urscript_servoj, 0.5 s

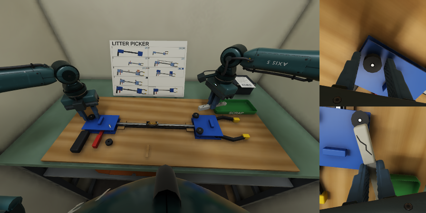R joints 105 41 -108 91 -77 81 -63, 504 -207 93, -1 4 -100, 94 33 0, 13. L joints 108 61 -116 104 96 -78 59, 448 317 55, 0 0 -100, 31 -95 0, 37. Torso joints 327. Base. Head 2 43. Camera 112 3 440, 73 3 -68, 4 -100 0
servoj([1.8324, 0.7213, -1.8878, 1.5856, -1.3400, 1.4070, -1.0983]) # right
rq_move(226) # right
servoj([1.8816, 1.0649, -2.0275, 1.8152, 1.6682, -1.3574, 1.0239]) # left
rq_move(168) # left
set_torso([0.327])
set_base([0.000, 0.000, 0.0000])
set_head([0.0411, 0.7511])

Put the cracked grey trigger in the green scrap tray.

servoj([1.8045, 0.7807, -1.8914, 1.3573, -1.3367, 1.4413, -1.1875]) # right
rq_move(254) # right
servoj([1.8835, 1.0675, -2.0330, 1.8178, 1.6688, -1.3514, 1.8592]) # left
rq_move(250) # left
set_torso([0.328])
